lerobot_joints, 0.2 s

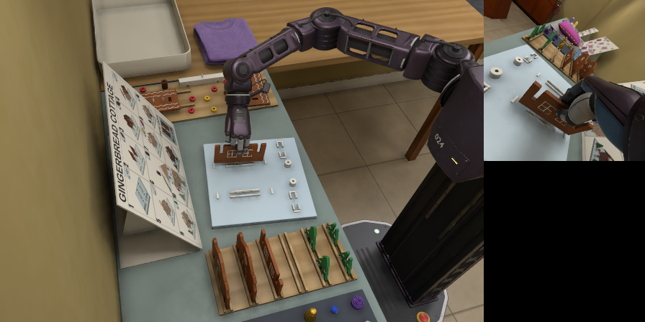R joints 87 52 -97 72 132 -60 -76, 550 -215 934, 7 9 -99, 17 98 10, 0, tips 13 31 104, 20 44 105, 5 45 105, -9 36 47, -18 35 43. Torso joints 653. Base. Camera 770 432 1750, -20 -58 -79, -96 27 5
{"j1.pos": 86.8, "j2.pos": 52.0, "j3.pos": -97.4, "j4.pos": 72.0, "j5.pos": 132.1, "j6.pos": -60.3, "j7.pos": -75.6, "grip.pos": 1, "thumb_x.pos": 12.6, "thumb_y.pos": 31.3, "thumb_z.pos": 103.8, "index_x.pos": 20.0, "index_y.pos": 43.8, "index_z.pos": 105.5, "middle_x.pos": 4.6, "middle_y.pos": 44.8, "middle_z.pos": 104.5, "ring_x.pos": -8.7, "ring_y.pos": 35.7, "ring_z.pos": 47.1, "little_x.pos": -18.3, "little_y.pos": 34.8, "little_z.pos": 42.8, "t1.pos": 652.7, "forward.pos": 0.0, "left.pos": 0.0, "turn_left.pos": 0.0}

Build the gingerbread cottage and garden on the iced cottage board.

{"j1.pos": 86.1, "j2.pos": 52.0, "j3.pos": -98.2, "j4.pos": 72.1, "j5.pos": 132.7, "j6.pos": -59.2, "j7.pos": -76.7, "grip.pos": 0, "thumb_x.pos": 19.3, "thumb_y.pos": 66.3, "thumb_z.pos": 82.8, "index_x.pos": 14.5, "index_y.pos": 23.7, "index_z.pos": 94.5, "middle_x.pos": 3.4, "middle_y.pos": 29.0, "middle_z.pos": 94.7, "ring_x.pos": -9.0, "ring_y.pos": 35.2, "ring_z.pos": 46.8, "little_x.pos": -17.9, "little_y.pos": 34.8, "little_z.pos": 42.7, "t1.pos": 654.4, "forward.pos": -0.2, "left.pos": 0.1, "turn_left.pos": 0.0}
